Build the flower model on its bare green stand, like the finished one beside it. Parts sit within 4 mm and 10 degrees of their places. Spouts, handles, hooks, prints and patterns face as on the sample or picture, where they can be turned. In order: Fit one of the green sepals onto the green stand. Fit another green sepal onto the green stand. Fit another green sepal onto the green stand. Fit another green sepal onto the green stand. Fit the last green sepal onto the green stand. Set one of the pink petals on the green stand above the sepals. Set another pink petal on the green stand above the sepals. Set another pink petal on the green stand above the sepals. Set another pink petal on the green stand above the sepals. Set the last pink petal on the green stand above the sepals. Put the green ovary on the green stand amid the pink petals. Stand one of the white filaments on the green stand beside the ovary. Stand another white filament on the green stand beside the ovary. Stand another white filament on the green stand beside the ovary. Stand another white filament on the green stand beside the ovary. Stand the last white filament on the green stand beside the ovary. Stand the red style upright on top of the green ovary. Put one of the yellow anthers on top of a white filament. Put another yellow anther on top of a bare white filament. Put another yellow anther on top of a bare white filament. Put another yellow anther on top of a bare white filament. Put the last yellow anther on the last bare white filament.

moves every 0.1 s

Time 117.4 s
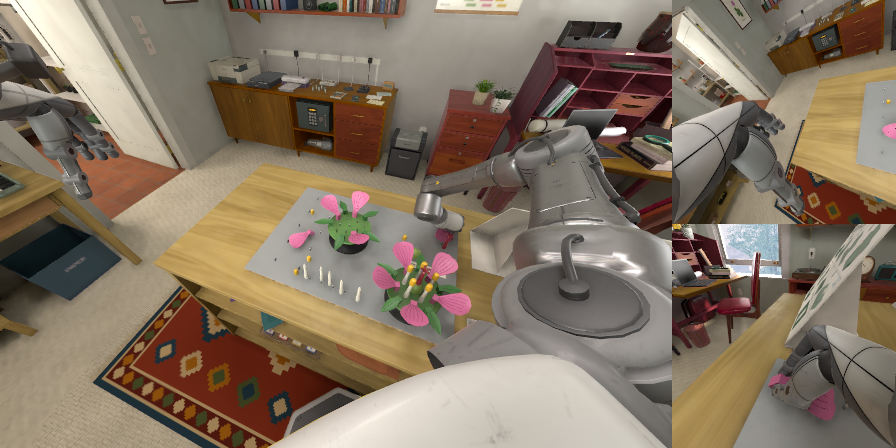C547 R612663403519583552594500465005t516534634i517564636m507547580r489544571e605556341 L401552332500600500541500409104t509510633i525388635m506387635r489387631e354535249 E475547

Rt504531487i506471485
R500497499t503530488i505473487m500500497r500500497
R500493499t503529488i505473487m500500497r500500497
R499483498t503528488m500500497r500500497
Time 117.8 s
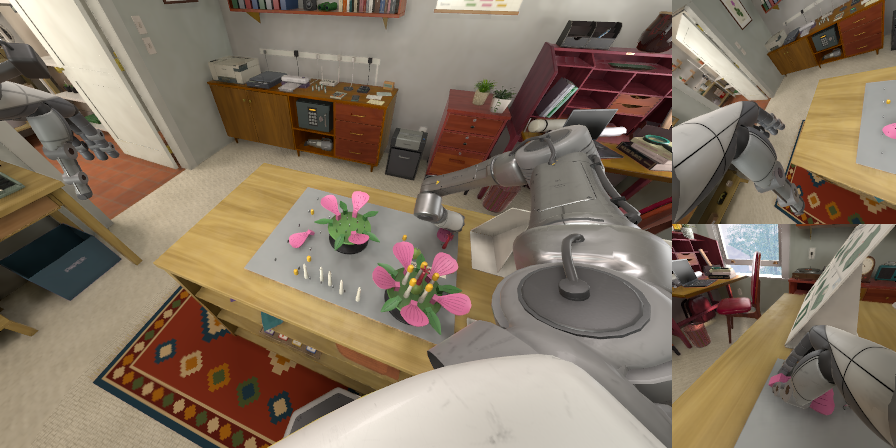C547 R612663403519583552594500465001t516537633i518562635m507547576r489544567e605555341 L401552332500600500541500409104t509510633i525388635m506387635r489387631e354535249 E475547

R499471498t503527489m500500497r500500497
R499461499499498499500t502526489m500500497r500501497e508474495 Le500501501
R498457499498495498500t502526489i504473487m500500497r500501497e508472494
R493462498495491495500t502526489m500500497r500501497
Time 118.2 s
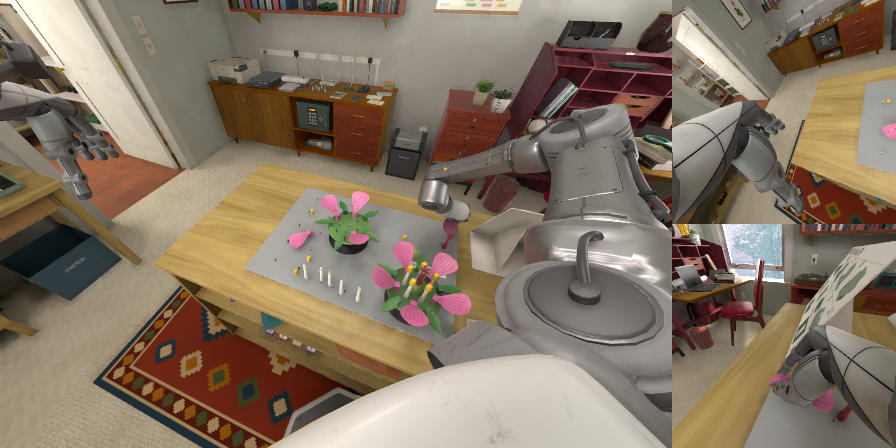C547 R611648403519584551595498469000t517538633i518561635m507548572r489545563e609545338 L401552332500600500541500409104t509510633i525388635m506387635r489387631e354535248 E475547

R486470497493488493500t502526489m500500497r500501498
R479478496492487492500t502527489m500501497
R474484495492486492500t503527489r500501499
R472489495492485492500t503527489
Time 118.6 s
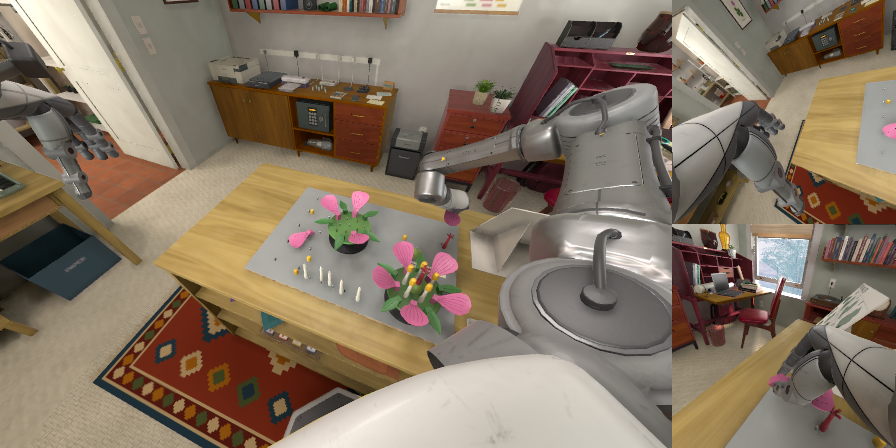C547 R603638402518587545598485488001t517538633i518561635m507549568r489546561e609539338 L401552332500600500541500409104t509510633i525388635m506387635r489387631e354535249 E475547

R471492494492485493500t503526489
R470494494492485494500t503526489
R471496494493485494500t503526489
R470497494493485494500t503526489
